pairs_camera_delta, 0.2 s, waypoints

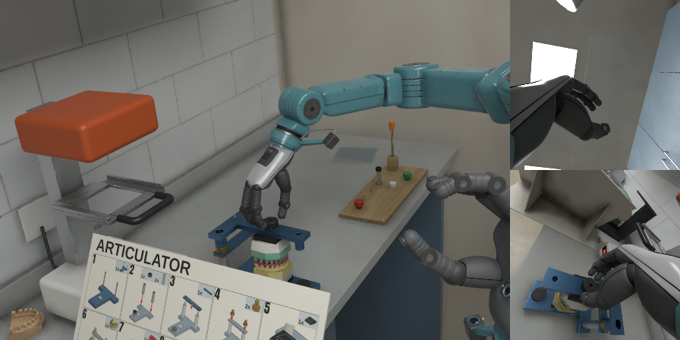R 31 91 1158, 11 91 39, -84 30 -46, 34, tips 15 23 124, 24 71 125, 6 72 125. L 154 40 529, -90 -40 -17, -43 88 23, 36, tips 15 -21 124, 24 -72 126, 6 -72 125. Base. Camera 1600, -11 -92 -38

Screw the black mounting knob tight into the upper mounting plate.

R: position x=-1 y=+0 z=+0 rotation rx=-2.5 ry=-21.5 rz=-9.0 thumb thumb_x=+0 thumb_y=+0 thumb_z=+0 index index_x=+0 index_y=+0 index_z=+0 middle middle_x=+0 middle_y=-1 middle_z=+0 | L: position x=-1 y=+0 z=+1 rotation rx=+0.1 ry=+0.0 rz=+0.0 grip=+1 thumb thumb_x=+0 thumb_y=+0 thumb_z=+0 middle middle_x=+0 middle_y=-1 middle_z=-1 | base forward=+0 left=+0 turn_left=+0.0
